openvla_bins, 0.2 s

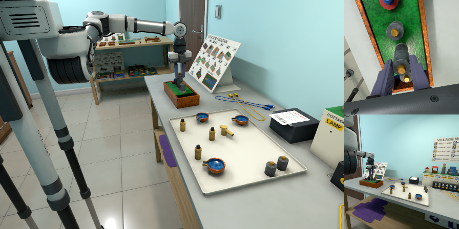R 42 -206 1063, 3 88 48, 96 -16 23, 26. Base. Camera 1262, -4 -88 -48

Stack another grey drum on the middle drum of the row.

128 128 128 128 128 128 96 128 128 128
